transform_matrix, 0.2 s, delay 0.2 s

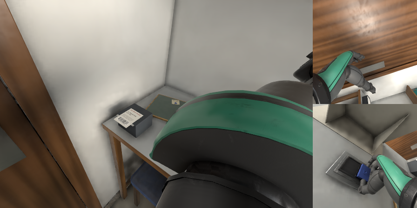R -166 -635 925, -4 0 -100, 20 98 -1, 26, tips 16 19 106, 17 75 107, 6 45 63, -10 42 56, -22 42 51. L 346 221 1103, 21 -91 36, -98 -19 8, 96, tips 15 12 123, 21 -106 124, 4 -106 125, -13 -107 122, -28 -104 102. Base. Head -60 33. Camera 83 -77 1352, 37 -73 -58, -86 -50 8
right matrix: -0.980 0.196 -0.037 -0.166 0.196 0.981 0.001 -0.635 0.037 -0.007 -0.999 0.925; gripper: 0.026; thumb: 0.016 0.019 0.106; index: 0.017 0.075 0.107; middle: 0.006 0.045 0.063; ring: -0.010 0.042 0.056; little: -0.022 0.042 0.051
left matrix: 0.000 -0.978 0.208 0.346 0.370 -0.193 -0.909 0.221 0.929 0.077 0.362 1.103; gripper: 0.096; thumb: 0.015 0.012 0.123; index: 0.021 -0.106 0.124; middle: 0.004 -0.106 0.125; ring: -0.013 -0.107 0.122; little: -0.028 -0.104 0.102
base: 0.000 0.000 0.000
head: -1.048 0.575

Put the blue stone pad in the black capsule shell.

right matrix: -0.980 0.195 -0.036 -0.166 0.195 0.981 0.002 -0.635 0.036 -0.005 -0.999 0.923; gripper: 0.029; thumb: 0.016 0.016 0.107; index: 0.017 0.078 0.108; little: -0.022 0.041 0.051
left matrix: 0.000 -0.978 0.208 0.346 0.370 -0.193 -0.909 0.220 0.929 0.077 0.362 1.104
head: -1.045 0.575
